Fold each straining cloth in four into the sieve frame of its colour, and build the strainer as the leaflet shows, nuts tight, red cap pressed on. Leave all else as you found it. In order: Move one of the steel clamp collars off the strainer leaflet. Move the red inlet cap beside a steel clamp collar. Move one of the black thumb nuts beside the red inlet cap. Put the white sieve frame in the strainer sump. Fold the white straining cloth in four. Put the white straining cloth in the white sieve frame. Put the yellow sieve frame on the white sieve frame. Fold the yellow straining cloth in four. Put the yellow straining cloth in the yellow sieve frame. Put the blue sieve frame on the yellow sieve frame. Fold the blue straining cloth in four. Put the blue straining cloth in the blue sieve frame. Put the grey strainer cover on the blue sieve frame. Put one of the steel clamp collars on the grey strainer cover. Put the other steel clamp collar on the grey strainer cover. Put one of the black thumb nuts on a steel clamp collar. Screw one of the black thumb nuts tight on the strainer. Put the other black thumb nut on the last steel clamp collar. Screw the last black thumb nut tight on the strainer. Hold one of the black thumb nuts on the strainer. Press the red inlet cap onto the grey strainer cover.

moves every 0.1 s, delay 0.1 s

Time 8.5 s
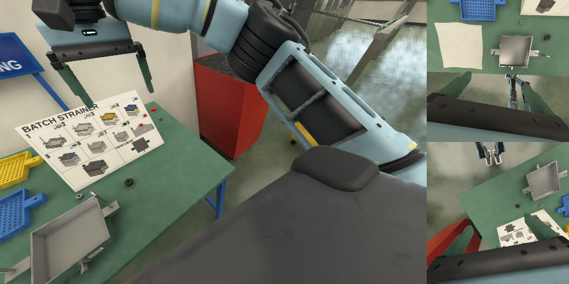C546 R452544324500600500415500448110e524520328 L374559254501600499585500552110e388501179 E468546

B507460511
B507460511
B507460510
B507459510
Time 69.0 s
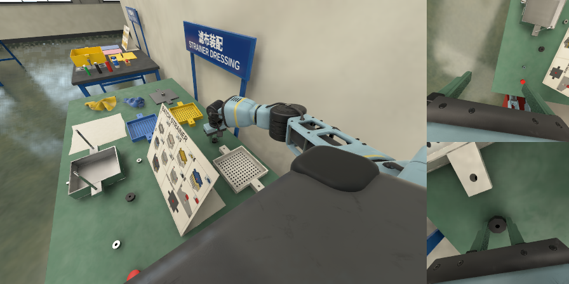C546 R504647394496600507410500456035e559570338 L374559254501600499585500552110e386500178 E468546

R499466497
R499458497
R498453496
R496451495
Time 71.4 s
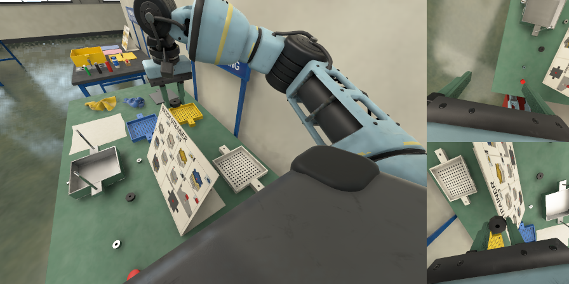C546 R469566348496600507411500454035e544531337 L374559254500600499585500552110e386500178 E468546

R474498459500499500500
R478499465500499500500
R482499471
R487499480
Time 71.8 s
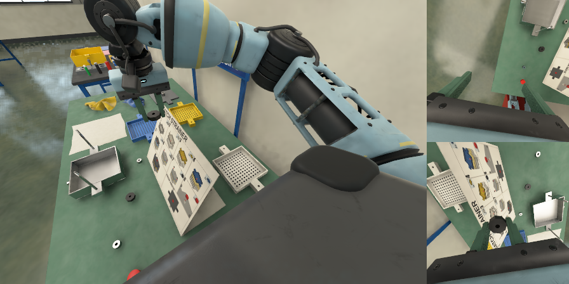C546 R458565332496600508412501453035e534528334 L374559254500600499585500552110e386500179 E468546

R492499487500499500500
R496500494
hold
hold
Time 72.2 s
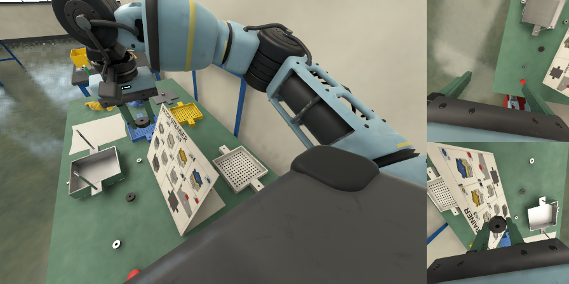C546 R455565327496600508412501452035e531528333 L374559254500600499585500552110e386500178 E468546

hold
hold
B500500499
B499500491
B499500477
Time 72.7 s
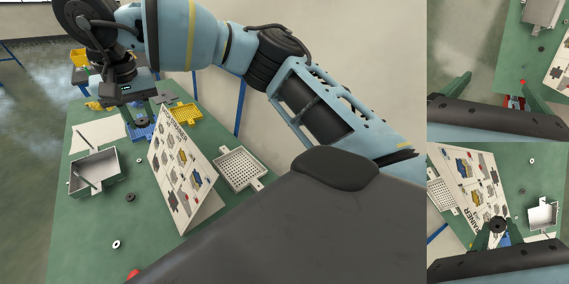C546 R455565327496600508412500452035e531528333 L374559254501600499585500552110e386500178 E468546

B498501462
B497501449
B496501438
B496501432
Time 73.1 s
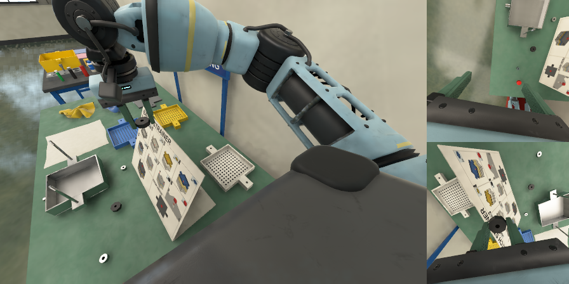C546 R455565327496600508412500452035e529528334 L374560254501600499585500552110e387500176 E468546

B496501430
B496500432
B496500438
B497501448
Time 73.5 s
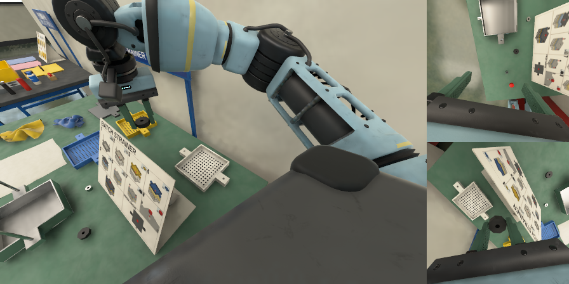C546 R455565327496600507412500452035e531528333 L374559254501600499585500552110e386500178 E468546

B498501462
B499500477
B498500489
B493502486
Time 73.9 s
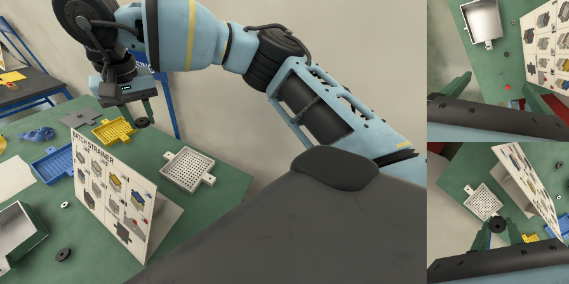C546 R455565327496600507412500452035e532528333 L374559254501600499585500552110e386500178 E468546

B484503471
B475505454
B470507442
B468508438
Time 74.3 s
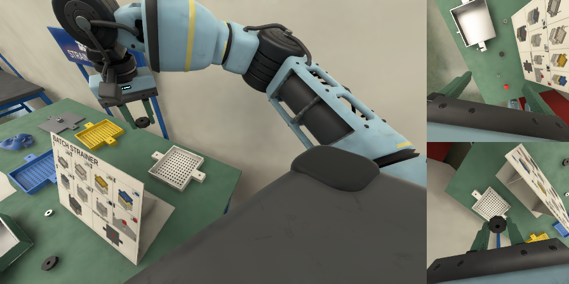C546 R455565327497600507412500452035e528528335 L374560254501600499585500552110e386500177 E468546

B469507441
B474506451
B483504466
B492502485
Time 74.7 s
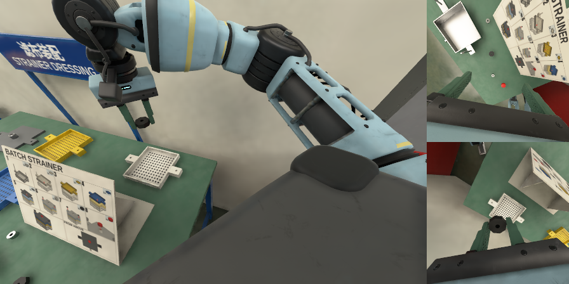C546 R455565327496600508412500452035e531528334 L374559254500600499585500552110e385501179 E468546

B491502499
B479504505
B464507507
B453509508
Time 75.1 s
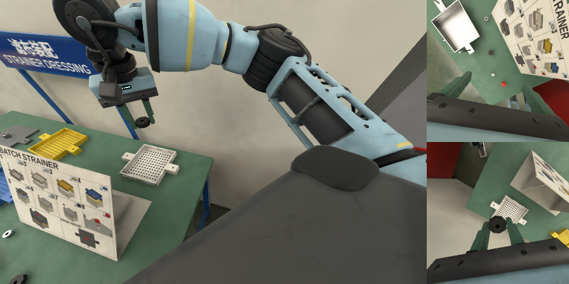C547 R456565327497600507412500452035e532528331 L374560254501600498585500552110e387500177 E468546

B451510507
B456509506
B469506505
B485503502
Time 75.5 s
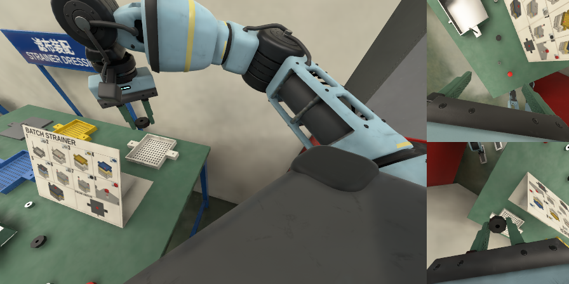C546 R455564327496600508412501452035e531528336 L374559254500600500585500552110e385501182 E468546

hold
R499501504499500500500
R499501502
hold
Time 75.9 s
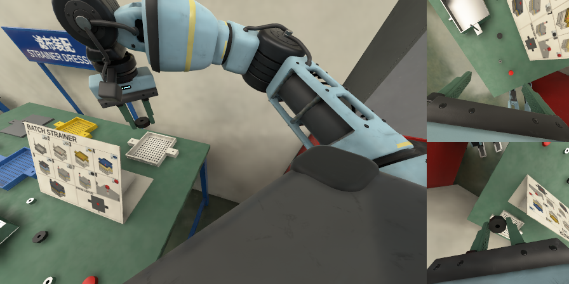C546 R455565327496600507412500452035e532528332 L374560254501600499585500552110e386500178 E468546

hold
hold
hold
R498503494500498500500
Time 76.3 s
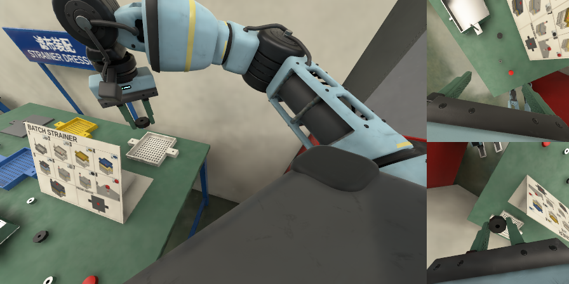C546 R455565327496600507412500452035e531528333 L374559254500600499585500552110e386500178 E468546

R496505485500496500500
R493508475500494500500
R491511467500492500500
R490515461500490500500
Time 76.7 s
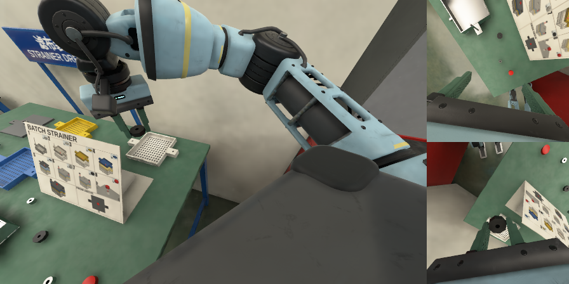C546 R452568317495600507417500444035e528529332 L374559254500600499585500552110e386500178 E468546

R489516456499489500500
R487516454499488500500
R487516453500488500500
R488517453500488500500
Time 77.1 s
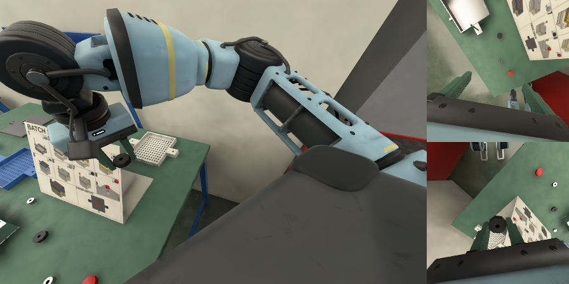C546 R447575297494600506428500431035e518532328 L374559254500600499585500552110e386500178 E468546

R488518455500488500500
R489522460499490500500
R490528466499492500500
R491535474500495500500
